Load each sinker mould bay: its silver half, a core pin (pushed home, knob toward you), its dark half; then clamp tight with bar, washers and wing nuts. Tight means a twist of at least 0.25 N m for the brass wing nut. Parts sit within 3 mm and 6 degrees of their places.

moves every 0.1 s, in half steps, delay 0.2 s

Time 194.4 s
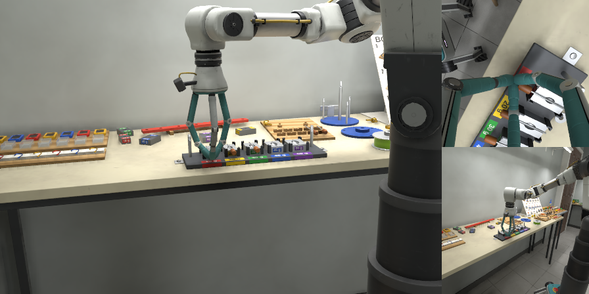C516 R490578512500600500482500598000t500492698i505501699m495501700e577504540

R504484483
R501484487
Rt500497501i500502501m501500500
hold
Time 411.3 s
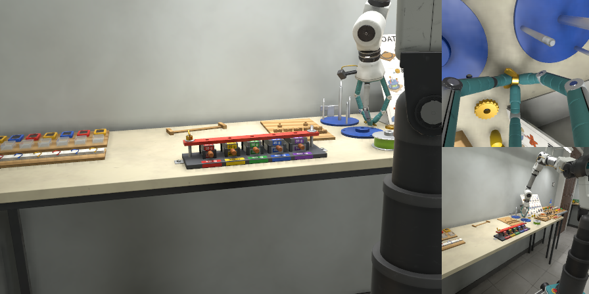C516 R610581603515595527548469582007t500490699i508505699m492504699e611427554

hold
hold
R500496497
hold
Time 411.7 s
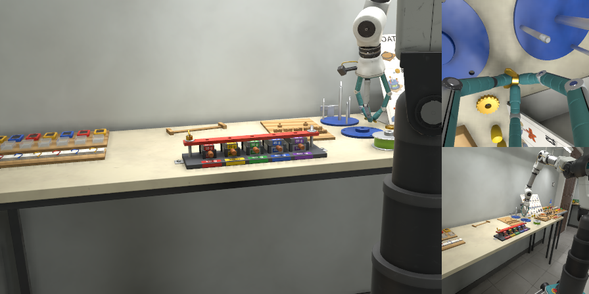C516 R610579602515595527548469582007t500490699i508505699m492504699e611425553

hold
R493482480498500501500
R486468462495500504500
R475456440491502505500
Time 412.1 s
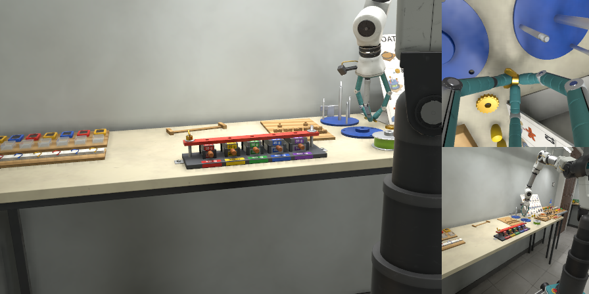C516 R610579602515595526548470582007t500490699i508505699m492504699e611424553

R466454424490502506500
R454460410485504507500
R444468401482504510500
R436474394481504511500
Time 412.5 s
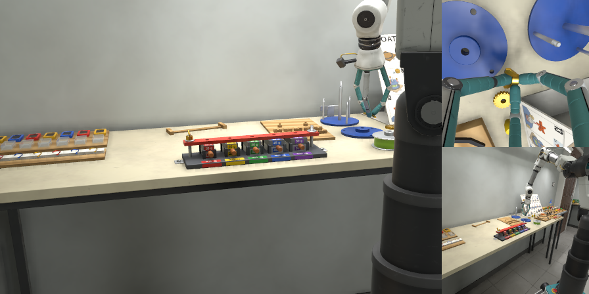C516 R606572592513597522549475583007t500490699i508505699m492504699e611417550

R433480391481502511500
R429488390482502513500e503490495
R426496389484502511500e491498502
R425506391485504510500e471506512
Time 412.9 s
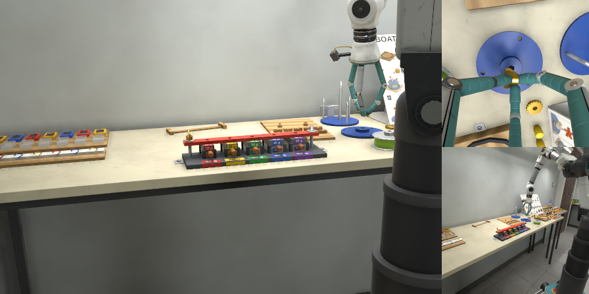C516 R595569576507599512552486584007t500490699i508505699m492504699e613412547

R424516393485504507500e457516521
R424524396487502506500e441524527
R428532401490502506500
R442542420491502505500
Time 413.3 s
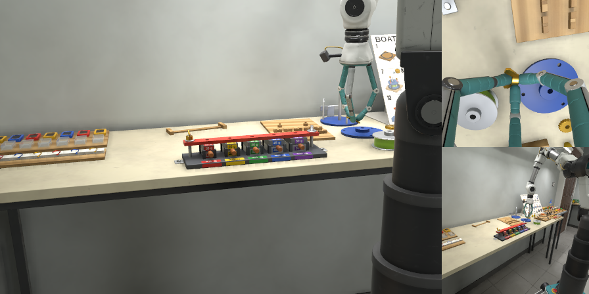C516 R583571559503600504554495584007t500490699i508505699m492504699e604412549

R459550440494502505500
R477554461
R490550477
R497536487
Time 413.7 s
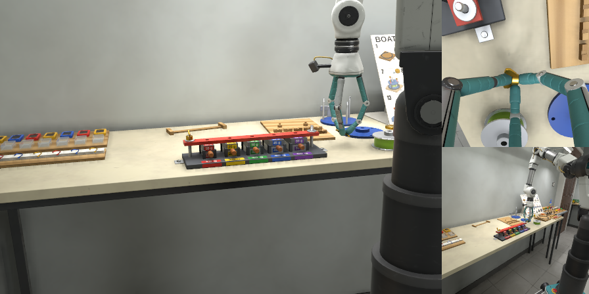C516 R576578549501600500554499584007t500490699i508505699m492504699e589417553

hold
hold
hold
hold
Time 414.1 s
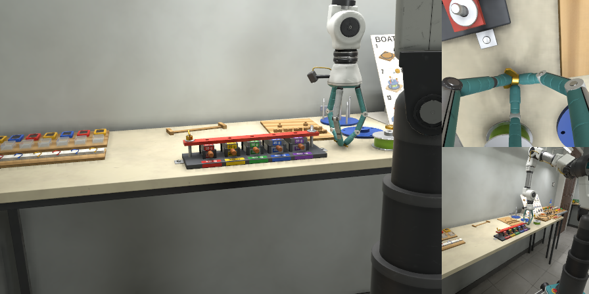C516 R575583548500600500554500584007t500490699i509505699m492504699e583421555

hold
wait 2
R503502492
hold
hold
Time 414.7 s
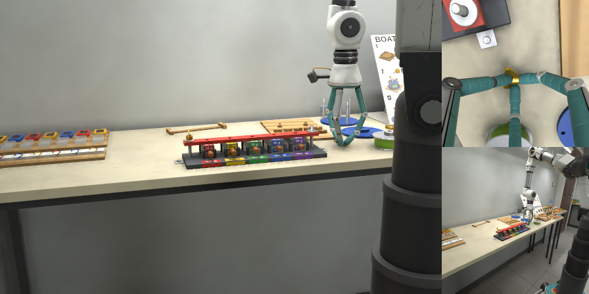C516 R575583548500600500554500584007t500490699i509505699m492504699e583421555

hold
Rt500505498i497496499
Ri497495498m501497500
Rt500505498
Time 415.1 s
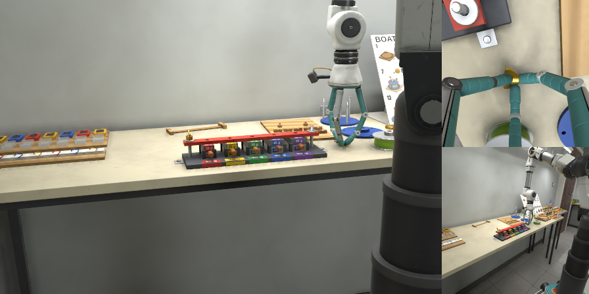C516 R575583548500600500554500584007t500490699i509505699m492504698e582421555

Rt500504499i497496499m501498500
Rt500501500i499499500m500499500
R500500494t500499500i501501500m499500500
Rt500499500i501501500m498501500
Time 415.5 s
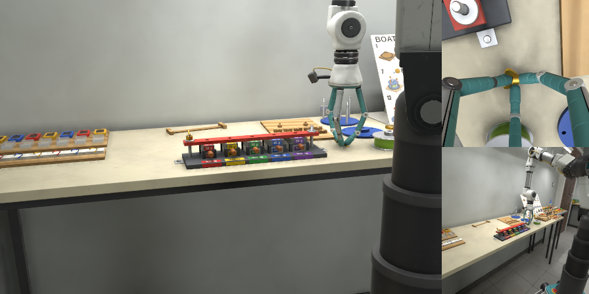C516 R575583548500600500554500584006t500490699i509505699m492504699e582421555

Rt500498500i502501500
Rt500497500i502501500m497502500
Rt500494500i505503500m494503500
Rt500491501i507504500m492505501
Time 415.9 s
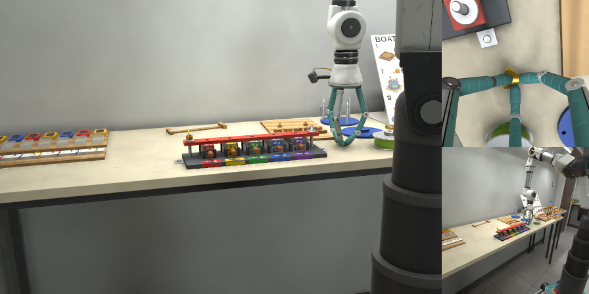C516 R575583548500600500554500584011t500488699i510506699m491505699e583421555

hold
Ri504502500
Rm498501500
R502498493
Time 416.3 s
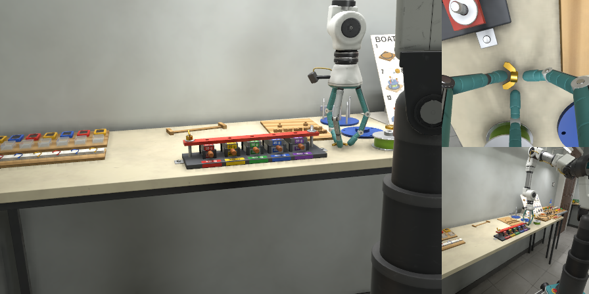C516 R575583548500600500554500584028t500479700i517510699m483510699e583421555

R502496493
R502492493
R501486492
R499478493
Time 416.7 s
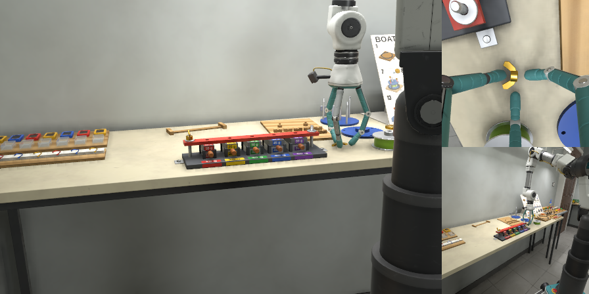C516 R575583548500600500554500584030t500479700i519511699m481511699e583421555

R500470494
R500458494
R499448493500496500500
R492452488500476500500
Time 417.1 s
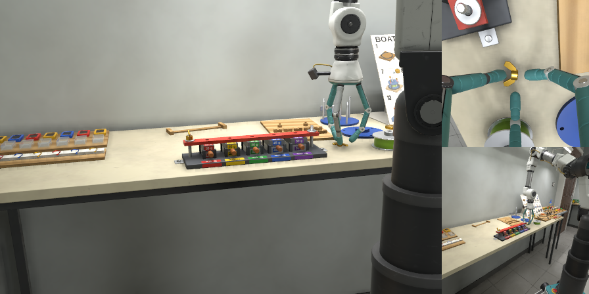C516 R575579548500600500554500584030t500479700i519511699m481511699e589417554

R486464483500454500500
R482480479500438500500
R479490479500432500500
R482496482500440500500e504510505
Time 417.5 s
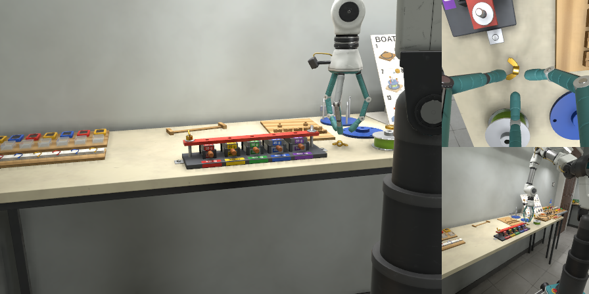C516 R574573547500600500543500590030t500479700i519511699m481511699e596413551

R486500483500450500500e500510506
R490500488500468500500e500510506
Re507510505
hold
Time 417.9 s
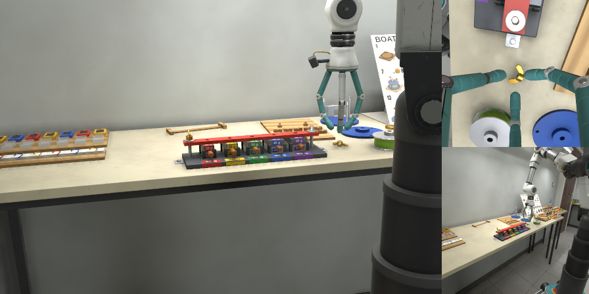C516 R571572545500600500513500599030t500479700i519511699m481511699e595413551

hold
hold
hold
hold
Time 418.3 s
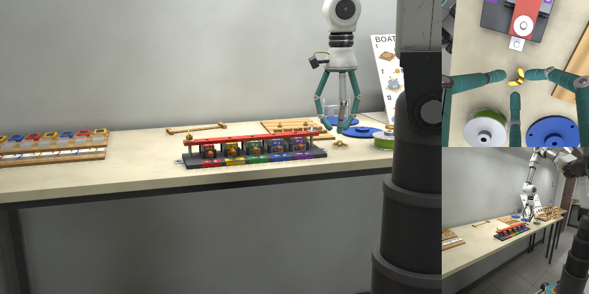C516 R571572545500600499508501600030t500479700i519511699m481511699e595413551

hold
R499498496
hold
hold
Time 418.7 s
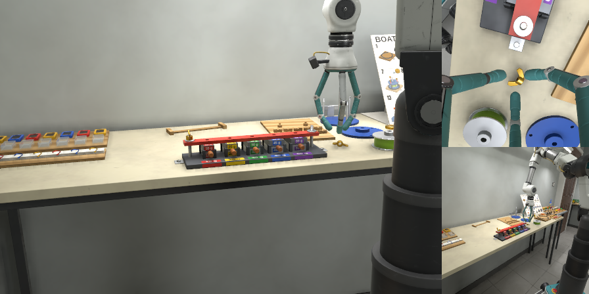C516 R571572545500600499508501600030t500479700i519511699m481511699e595413551

hold
hold
hold
hold
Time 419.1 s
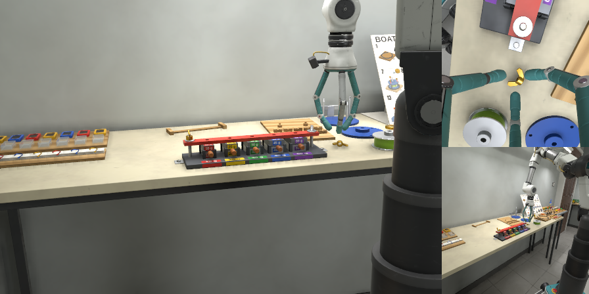C516 R571572545500600499508501600030t500479700i519511699m481511699e595413551

hold
R510512518503504500500
R517526538503506500500
R522538550500508500500
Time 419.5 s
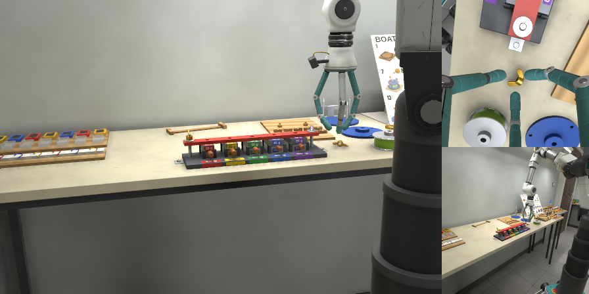C516 R571572545500600499508501600030t500479700i519511699m481511699e595414551

R522542550500508500500
R515534532
R509522516
hold
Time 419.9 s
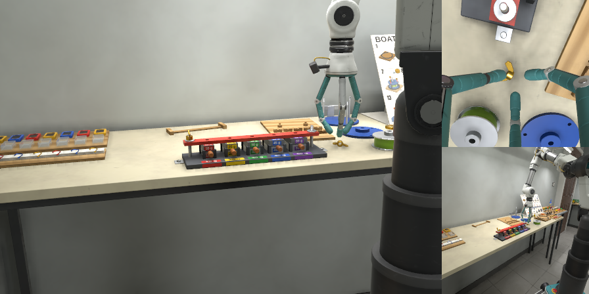C516 R574578552500600499512501599030t500479700i519511699m481511699e602421554

R502504499
R501502502
R502502506
R502502509
